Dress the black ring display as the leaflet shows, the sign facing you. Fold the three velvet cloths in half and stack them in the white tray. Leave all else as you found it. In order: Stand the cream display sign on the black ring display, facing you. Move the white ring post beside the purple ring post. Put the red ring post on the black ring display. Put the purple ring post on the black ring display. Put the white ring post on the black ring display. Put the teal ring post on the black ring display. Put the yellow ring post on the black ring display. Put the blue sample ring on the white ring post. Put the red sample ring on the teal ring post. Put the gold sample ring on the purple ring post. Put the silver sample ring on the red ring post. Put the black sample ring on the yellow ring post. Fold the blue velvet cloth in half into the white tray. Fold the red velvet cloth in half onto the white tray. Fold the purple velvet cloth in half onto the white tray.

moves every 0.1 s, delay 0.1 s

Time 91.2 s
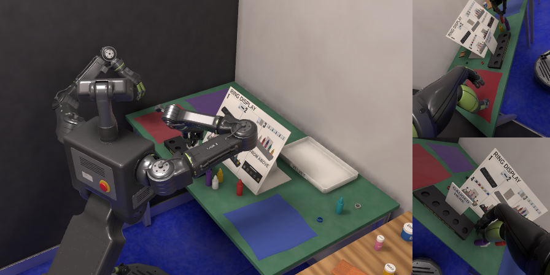C536 R485788641500600500572500569000t515542624i523551625m506551626r490540566l479539559e533738585 L416779719500600499402500522036t514478624i521428625m504427625r490462559l479462554e349771684

R501499498t500503499i500498500m500498499r500500498l501500498
R508501494t500495500i500506500m500506500
R516502489501501499500t500483501i502519502m501518501r500500502l500500501
R525503483502501498500t500479501i501523500m501523501l500500502
R531505479502501498500t500480500i500520500m500517500r500500502
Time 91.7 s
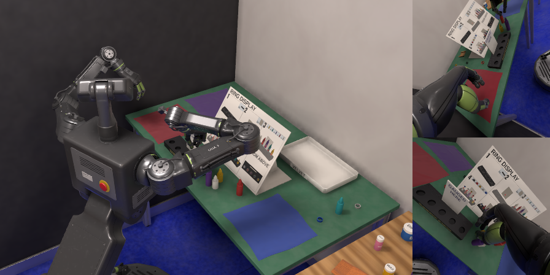C536 R489789638501600501573498569015t515532625i525563627m507562626r490540565l479539558e536738582 L416779720500600499402500522036t514478624i521428625m504427625r490462559l479462554e349771684

R534506478502501498500i499510498m499511499
R534505478502501497500i499504499l500500501
R534505479502501497500
R533506479502501498500t500499500
R533506479502501498500
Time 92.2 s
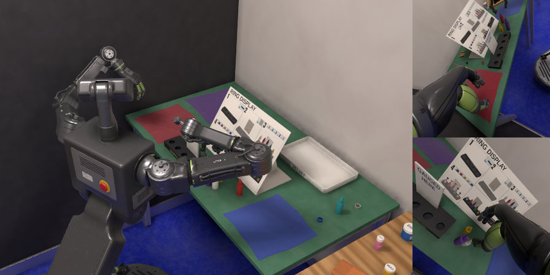C536 R508793627506600505573493567045t515517624i524577625m506577625r490540566l479539560e543743559 L416779720500600499402500522036t514478624i521428625m504427625r490462559l479462554e349771684

R533508479502501498500
R534511480
R533513481
R532514482
R530515483
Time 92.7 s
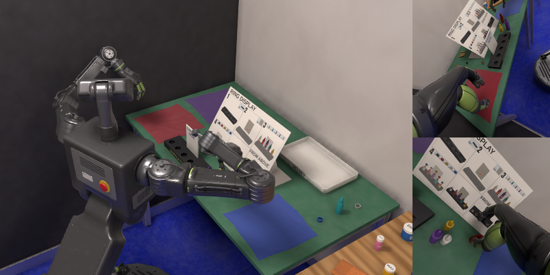C536 R525798617507600507574490567046t515516624i524577625m506577625r490540566l479539560e543750533 L416779720500600499402500522036t514478624i521428625m504427625r490462559l479462554e349771684

R524512487
R517508490
R509504495
hold
hold
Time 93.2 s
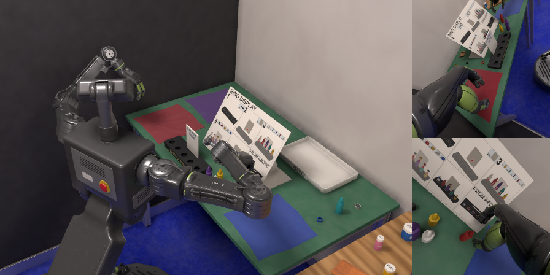C536 R535804612507599507574490567046t515516624i524577625m506577625r490540566l479539560e539753520 L416779720500600499402500522036t514478624i521428625m504427625r490462559l479462554e349771684

R499499499
R499503499
R499509499
R500516499
R500519500
R500520500
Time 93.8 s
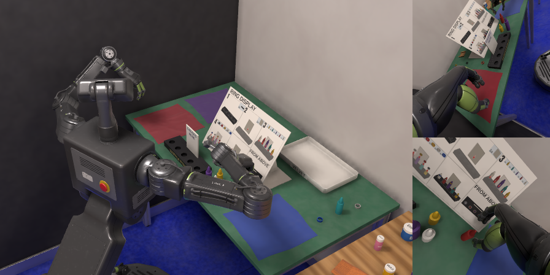C536 R535808612507600507574490567046t515516624i524577625m506577625r490540566l479539560e540754520 L416779720500600499402500522036t514478624i521428625m504427625r490462559l479462554e349771684

R500519499
R499518499
R499517499e502501504
R500513499
R500508499
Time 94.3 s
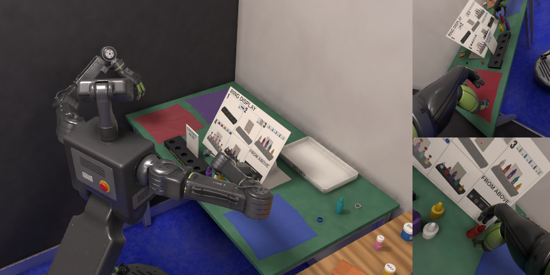C536 R535819612507600507574490567046t515516624i524577625m506577625r490540566l479539560e540756522 L416779720500600499402500522036t514478624i521428625m504427625r490462559l479462554e349771684

R499504499
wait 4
R500499499
R501499499
hold
hold
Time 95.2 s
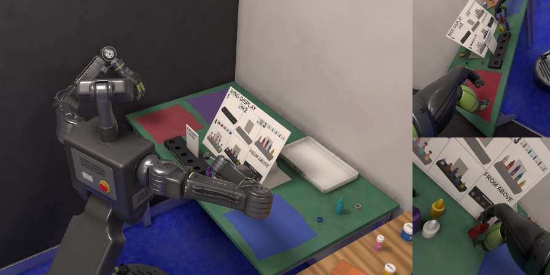C536 R535821612508599507574490567046t515516624i524577625m506577625r490540566l479539560e540756522 L416779720500600499402500522036t514478624i521428625m504427625r490462559l479462554e349771684

hold
Rt500512500i500488500m500488500
hold
Rt500505500i500495500m500495500
Rt500505499i500498499m500498499r500500499l500500499
Rt501510498i499496499m500496499r500500497l500500498
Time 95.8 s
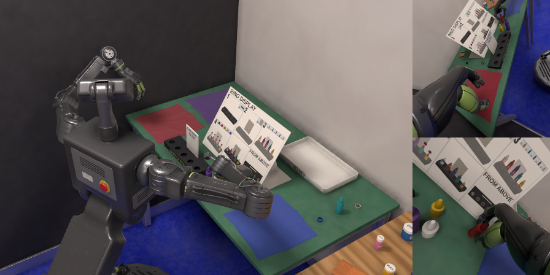C536 R535821612508599507574490567026t515526625i524567625m506567625r490540566l479539560e540756522 L416779720500600499402500522036t514478624i521428625m504427625r490462559l479462554e349771684

Rt501515496i499493498m500493498l501500497
Rt500499500i500501500m500501500r500500501l500500501
Rt500503499i500498499m500499499r500500501l500500501
Rt501508498i499495499m500497499r500501498l500501498
Rt501511497i499494499m500495499r500500497
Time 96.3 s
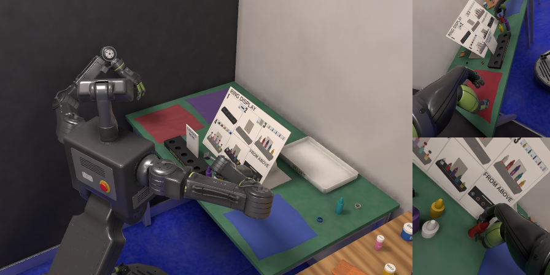C536 R535821612508599507574490567022t515529624i524567625m506566624r490540565l479539559e540756522 L416779720500600499402500522036t514478624i521428625m504427625r490462559l479462554e349771684

Rt501511497i499494499m500495499r500500497
Rt501511497r500500497l501501498
Ri499493498m500495498l500501498
Rr500500497l500500498
Rt501512497r500501497l500500498
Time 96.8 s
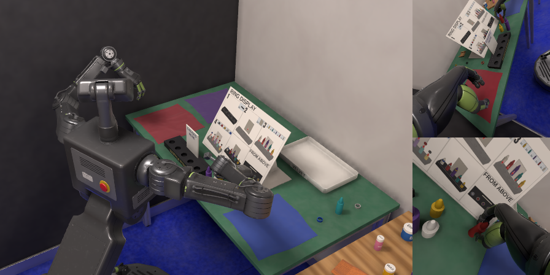C536 R535821612508599507574490567019t515531624i523565625m506565624r490540560l479541554e540756522 L416779720500600499402500522036t514478624i521428625m504427625r490462559l479462554e349771684

R499498499
R499496499l500501498
R500492499r499501499
R500488499
R500485499
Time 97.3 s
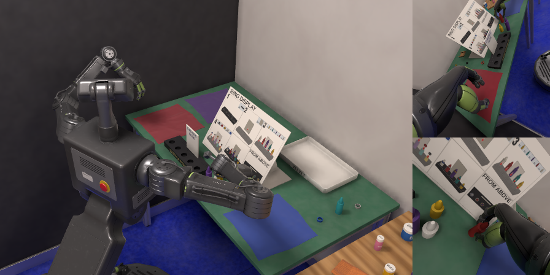C536 R535819612507599507574490567019t515531624i523565625m506565624r490542557l478541551e540756522 L416779720500600499402500522036t514478624i521428625m504427625r490462559l479462554e349771684

R500483500t501511497i500494499r500501499
R499483499
R499486499
R500490499t501510497m500496499
Ri499495498
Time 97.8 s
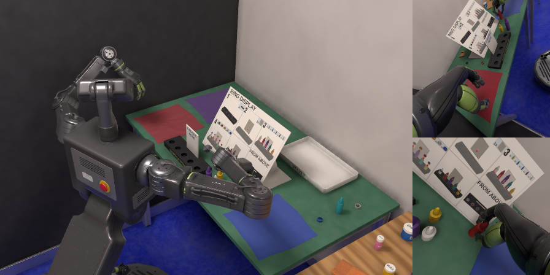C536 R535811612507599507574490567019t515531624i524565625m506565624r490543556l478541551e540754520 L416779720500600499402500522036t514478624i521428625m504427625r490462559l479462554e349771684

Rt501509498i499495499
Rt501508498i499496499m499497499
hold
R497495500m500497499
R494488502
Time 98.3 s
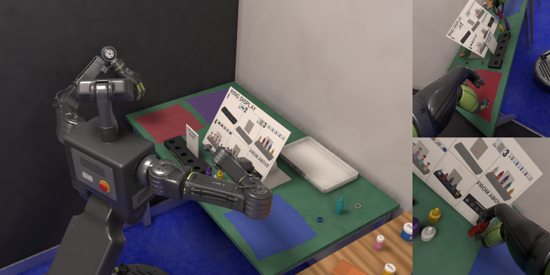C536 R535811612507600507574490567020t515530624i524565625m506565625r490543556l478541551e540754520 L416779720500600499402500522036t514478624i521428625m504427625r490462559l479462554e349771684

R490480505t501507498
R485472506
R481469508
R478472510
R475480513t501509498i499495499m500496499
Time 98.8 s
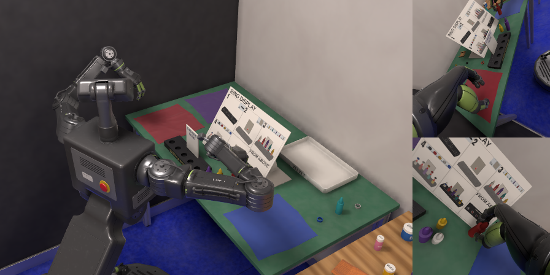C536 R528799616508599507574490566020t515530624i524565625m506565625r490543556l478541551e541751526 L416779720500600499402500522036t514478624i521428625m504427625r490462559l479462554e349771684

R471487515e506487540
R468491517e505487545
R467494518e502489549
R466496519t501508498m500497499
R465497519t500507498
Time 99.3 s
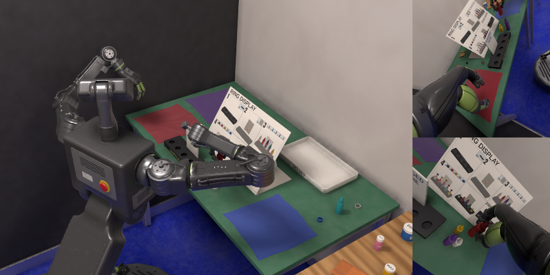C536 R512793625508599507574490566020t515530624i524565625m506565625r490543556l478541551e544745547 L416779720500600499402500522036t514478624i521428625m504427625r490462559l479462554e349771684

R466497519t500506498i499496499m500498499
R468498520t500506499
R470499522500499500500t501506499i500497499r500500501
R472500525t501507498i500496499e482494544
R473502527501499500500e478486541
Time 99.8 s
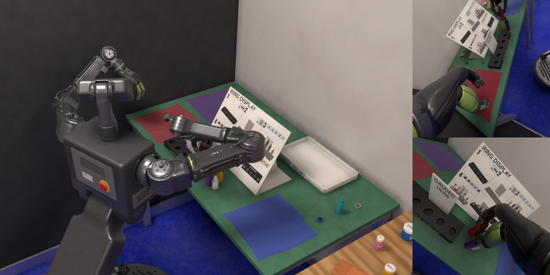C536 R495792637508599507574490567020t515530624i524565625m506565625r490543557l478541551e539742575 L416779720500600499402500522036t514478624i521428625m504427625r490462559l479462554e349771684

R475503528t501507498e479487536
R476503528501498500500
R476503528501498500500t501509498i499495499m500496499r500500499
R476504528
R476505529502499500500r500501499
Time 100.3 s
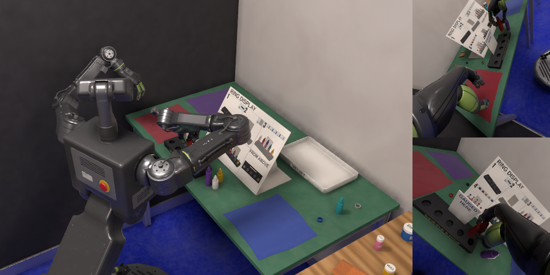C536 R481795653508599508572489568020t515530624i524565625m506565625r490542557l478541551e528738595 L416779720500600499402500522036t514478624i521428625m504427625r490462559l479462554e349771684

R477506529t501508498
R478507529t501507499i499496499m500497500
R480508529t501506499m500498500
R481509529t501505499i499497499r500499501
R485510526t501504499i500498499m500499499r500499502l500500501
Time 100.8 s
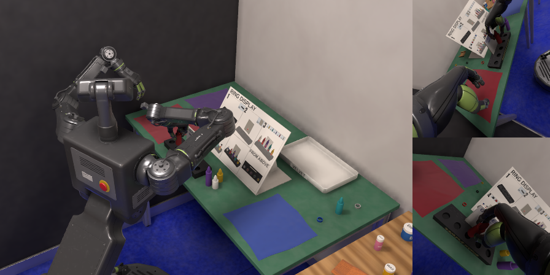C536 R470799670508599509572488569020t515530624i524565625m507565625r490543556l478541551e515741609 L416779720500600499402500522036t514478624i521428625m504427625r490462559l479462554e349771684

R489511520t501503499r500499503l501499502
R495512514t501502500i500499500m499500500r500499503l501499503
R501513508t501503499i499498500r500499503l501499503
R505513504t501506498i499497499m500498499r500500501
R505513503t500505499l500501500
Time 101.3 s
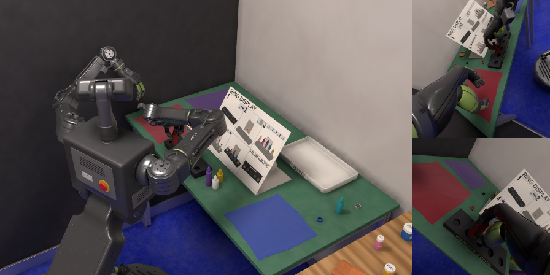C536 R466806679508599509572488569021t516529624i524566625m506565625r490541560l479540555e507746615 L416779720500600499402500522036t514478624i521428625m504427625r490462559l479462554e349771684

R505512502t500505499i500496499l500500499
R504510501t500509498i500495499m500497499r500500498l500500499
R503505500t501510497i499494499m500496499r499501497l500501498
Ri499495499l500501498
Rt501508498m500497499r500501498l500501498
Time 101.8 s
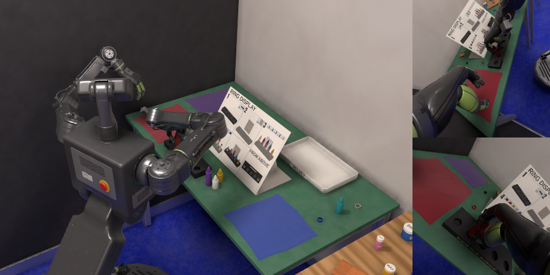C536 R468812680508599509572488569019t515530624i524565625m506564625r490542558l478541553e508749615 L416779720500600499402500522036t514478624i521428625m504427625r490462559l479462554e349771684

Rt501507499i499496499
Rt500506499m500498499
Rt500506499
Rt500504499i500497499m500499500r500499501l501499501
Rr500499502l501499502
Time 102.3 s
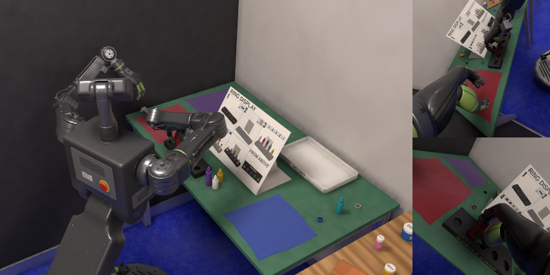C536 R468812680508599509572488569020t515530624i524565625m506564625r490543557l478542552e508749615 L416779720500600499402500522036t514478624i521428625m504427625r490462559l479462554e349771684

R501499498t501503499i500498500m500499500r500499503l501499503
Rm500499500r500499503
Rt501502500l500499502
Rr500500502
Rl500500502
